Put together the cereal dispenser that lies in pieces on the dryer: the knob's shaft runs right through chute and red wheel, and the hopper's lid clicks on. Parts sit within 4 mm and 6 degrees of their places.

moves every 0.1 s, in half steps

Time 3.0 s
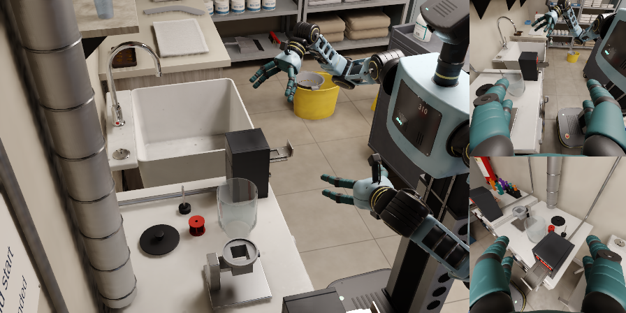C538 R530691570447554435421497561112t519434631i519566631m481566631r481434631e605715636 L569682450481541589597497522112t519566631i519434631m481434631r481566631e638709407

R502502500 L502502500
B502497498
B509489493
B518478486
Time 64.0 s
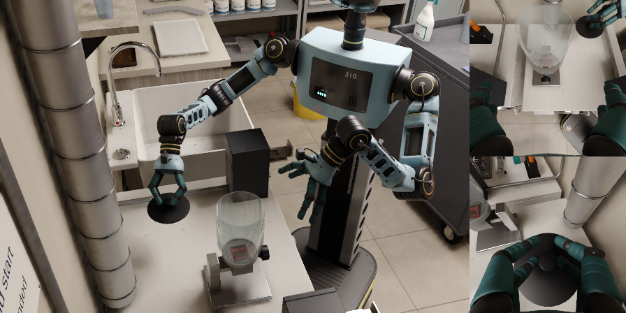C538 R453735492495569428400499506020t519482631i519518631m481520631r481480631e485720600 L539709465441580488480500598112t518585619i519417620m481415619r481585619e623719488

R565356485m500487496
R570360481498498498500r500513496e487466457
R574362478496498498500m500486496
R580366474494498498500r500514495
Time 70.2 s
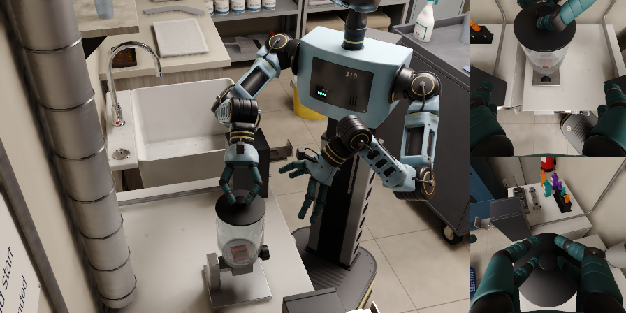C538 R504700454496567426400500505020t519482631i519518631m481520631r481481631e497703560 L539708465441580488480500598112t518585619i519417620m481415619r481585619e623718488

R500530500
Rm500469485r500531485
hold
Rm500468485r500531485
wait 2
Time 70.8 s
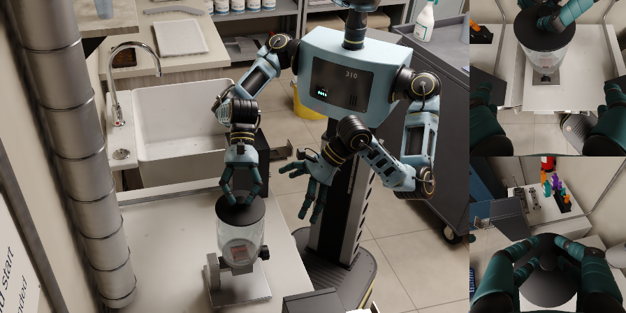C538 R504701454496567426400500505020t519482631i519518631m481520631r481481631e497703560 L539708465441580488480500598112t518585619i519417620m481415619r481585619e623718488

Rm500467484
Rr500532485
hold
Rm500466484
hold
Rm500465483
R500522500
R500516500
R500510500t500488500i500513500m500477488r500520490
R500506502t500485500i500516500m500481490r500515492
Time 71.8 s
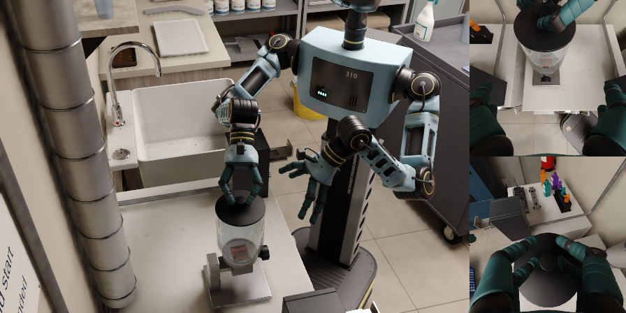C538 R504700454496567426400500505031t519476631i519523631m481520631r481481631e497703560 L539709465441580488480500598112t518585619i519417620m481415619r481585619e623719488

R500502502m500484491r500513493
Rm500486493r500511494
R501494508t500494500i500507500m500492496r500505497
R503482518t500493500i500507500m500498498r500500499
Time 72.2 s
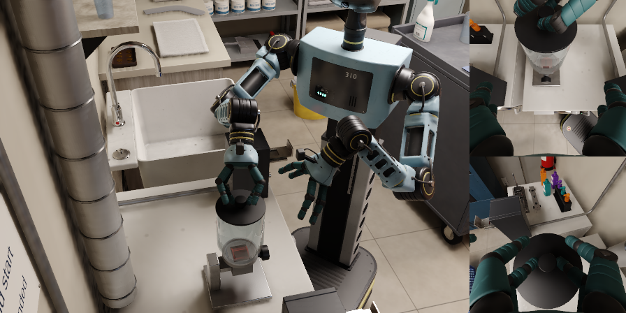C538 R504700454497568427400500505054t519465631i519535631m481519629r481478629e497703560 L539709465441580488480499598112t518585619i519417620m481415619r481585619e623719488

R503464534i500506500m500502500r500497500
R502448548m500506501r500494501
R503440562m500510501r500490501
R504440575m500516502r500486502e479492516
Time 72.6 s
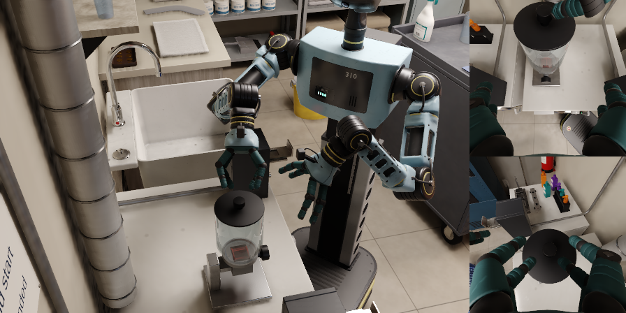C538 R505692462496567426400500505063t519461631i519539631m481526629r481471630e494701562 L539708465441580488480499598112t518585619i519417620m481415619r481585619e623718488

R504446573m500515502r500487501
R505456563
R503472544m500506501
R502486526
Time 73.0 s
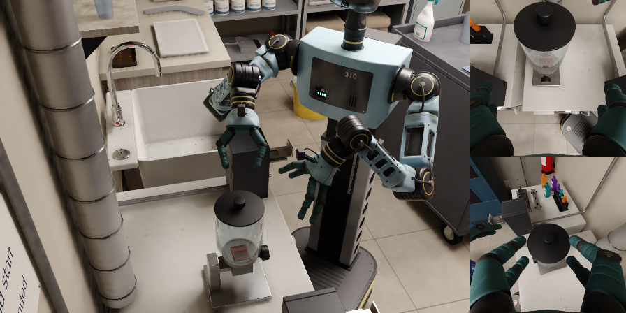C538 R505685471496567426400500505063t519460631i519539631m481539631r481461631e491701565 L539708465441580488480499598112t518585619i519417620m481415619r481585619e623719487

hold
hold
hold
hold
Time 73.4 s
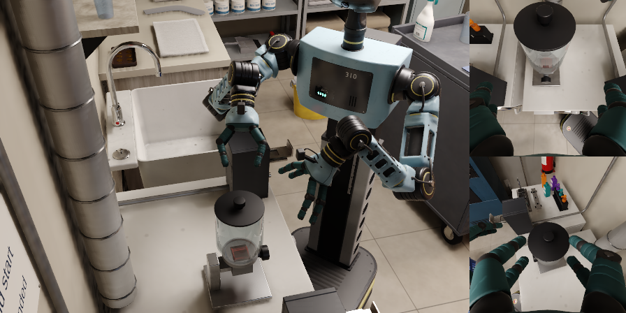C538 R505684472497568426400500505063t519460631i519539631m481539631r481461631e491701565 L539709465441580488480499598112t518585619i519417620m481415619r481585619e623719487

hold
hold
hold
hold
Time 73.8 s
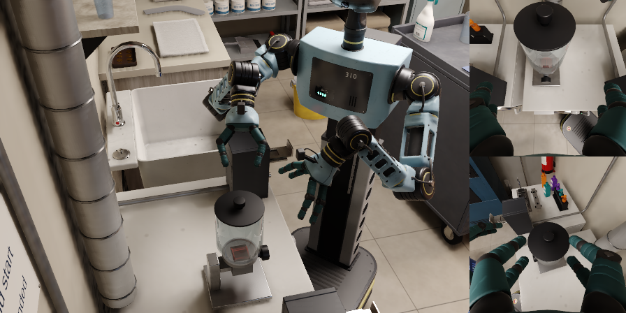C538 R505684472497568426400500505063t519460631i519539631m481539631r481461631e491701565 L539709465441580488480499598112t518585619i519417620m481415619r481585619e623719487

done
